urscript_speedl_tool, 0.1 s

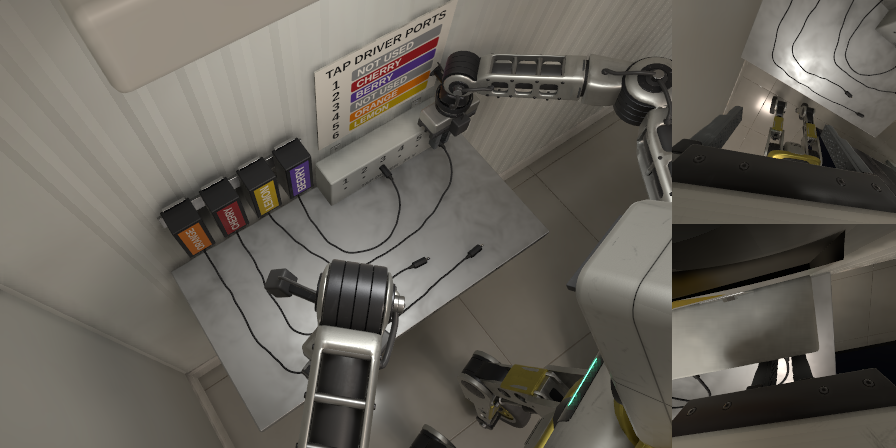R 222 911 593, 0 100 0, 83 0 56, 18. L 18 642 118, 0 100 0, 63 0 78, 110. Base. Camera 967, 0 92 40, 100 0 0

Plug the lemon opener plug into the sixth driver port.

speedl(in_tool([0.000, 0.000, 0.000, 0.00, 0.00, 0.00]), a=5) # right
rq_move(182) # right
speedl(in_tool([0.000, 0.000, 0.000, 0.00, 0.00, 0.00]), a=5) # left
rq_move(0) # left
set_base([-0.003, 0.001, 0.00])
